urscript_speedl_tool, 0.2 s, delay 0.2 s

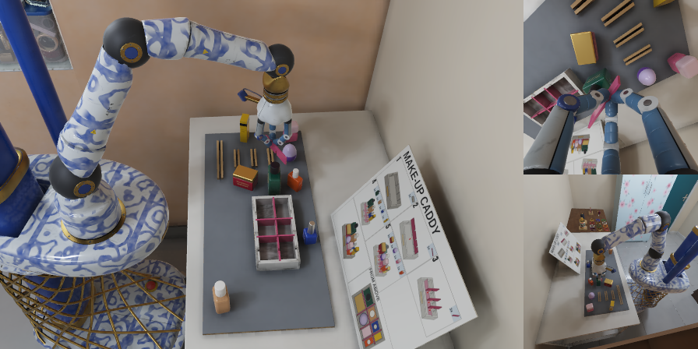R 45 892 892, -1 100 0, 85 1 53, 1, tips 0 -10 146, 6 5 146, -6 5 145. Base. Camera 1049, 1 76 65, 100 -2 0

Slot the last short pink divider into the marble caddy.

speedl(in_tool([-0.174, -0.210, 0.034, 0.01, -0.03, -1.15]), a=5)
rq_move(254)
set_thumb([0.000, 0.000, 0.000])
set_index([0.000, 0.000, 0.000])
set_middle([0.000, 0.000, 0.000])
set_base([0.000, 0.000, 0.00])
